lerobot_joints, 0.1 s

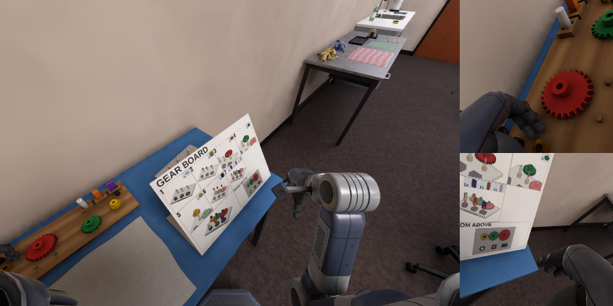R joints -9 17 6 135 -4 -115 0, 387 -181 1010, 0 0 -100, 100 0 0, 96, tips 15 -12 123, 21 106 124, 4 106 125, -13 107 122, -28 104 102. L joints 94 39 -14 64 44 -90 -70, 229 670 865, 0 0 -100, -99 -13 0, 34, tips 15 -22 124, 23 -71 125, 6 -72 125, -10 -41 66, -22 -39 59. Torso joints 615. Base. Head 0 46. Camera 112 2 1478, 70 0 -72, 0 -100 0
{"right_j1.pos": -9.2, "right_j2.pos": 17.4, "right_j3.pos": 5.9, "right_j4.pos": 134.9, "right_j5.pos": -3.9, "right_j6.pos": -115.2, "right_j7.pos": 0.1, "right_grip.pos": 100, "right_thumb_x.pos": 15.0, "right_thumb_y.pos": -12.0, "right_thumb_z.pos": 123.1, "right_index_x.pos": 21.1, "right_index_y.pos": 105.6, "right_index_z.pos": 124.2, "right_middle_x.pos": 3.9, "right_middle_y.pos": 106.3, "right_middle_z.pos": 125.3, "right_ring_x.pos": -12.5, "right_ring_y.pos": 106.7, "right_ring_z.pos": 121.6, "right_little_x.pos": -28.2, "right_little_y.pos": 104.3, "right_little_z.pos": 102.2, "left_j1.pos": 93.5, "left_j2.pos": 39.3, "left_j3.pos": -13.8, "left_j4.pos": 63.7, "left_j5.pos": 44.2, "left_j6.pos": -89.9, "left_j7.pos": -69.5, "left_grip.pos": 35, "left_thumb_x.pos": 15.4, "left_thumb_y.pos": -22.5, "left_thumb_z.pos": 124.0, "left_index_x.pos": 23.3, "left_index_y.pos": -71.3, "left_index_z.pos": 125.4, "left_middle_x.pos": 6.4, "left_middle_y.pos": -71.7, "left_middle_z.pos": 125.2, "left_ring_x.pos": -9.7, "left_ring_y.pos": -40.6, "left_ring_z.pos": 65.5, "left_little_x.pos": -21.6, "left_little_y.pos": -38.8, "left_little_z.pos": 59.4, "t1.pos": 615.0, "forward.pos": 0.0, "left.pos": 0.0, "turn_left.pos": 0.0, "pan.pos": 0.1, "tilt.pos": 45.8}

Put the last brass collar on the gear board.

{"right_j1.pos": -9.3, "right_j2.pos": 17.5, "right_j3.pos": 5.8, "right_j4.pos": 134.8, "right_j5.pos": -4.1, "right_j6.pos": -115.2, "right_j7.pos": 0.2, "right_grip.pos": 100, "right_thumb_x.pos": 14.9, "right_thumb_y.pos": -12.0, "right_thumb_z.pos": 123.1, "right_index_x.pos": 21.1, "right_index_y.pos": 105.6, "right_index_z.pos": 124.3, "right_middle_x.pos": 3.9, "right_middle_y.pos": 106.3, "right_middle_z.pos": 125.3, "right_ring_x.pos": -12.6, "right_ring_y.pos": 106.7, "right_ring_z.pos": 121.6, "right_little_x.pos": -28.2, "right_little_y.pos": 104.3, "right_little_z.pos": 102.2, "left_j1.pos": 93.5, "left_j2.pos": 39.3, "left_j3.pos": -13.9, "left_j4.pos": 63.5, "left_j5.pos": 44.1, "left_j6.pos": -89.7, "left_j7.pos": -69.6, "left_grip.pos": 33, "left_thumb_x.pos": 15.3, "left_thumb_y.pos": -24.0, "left_thumb_z.pos": 124.0, "left_index_x.pos": 24.3, "left_index_y.pos": -69.3, "left_index_z.pos": 125.3, "left_middle_x.pos": 6.4, "left_middle_y.pos": -69.7, "left_middle_z.pos": 125.2, "left_ring_x.pos": -9.8, "left_ring_y.pos": -40.7, "left_ring_z.pos": 65.1, "left_little_x.pos": -21.2, "left_little_y.pos": -39.2, "left_little_z.pos": 59.1, "t1.pos": 614.9, "forward.pos": 0.0, "left.pos": 0.0, "turn_left.pos": 0.0, "pan.pos": 0.2, "tilt.pos": 45.8}
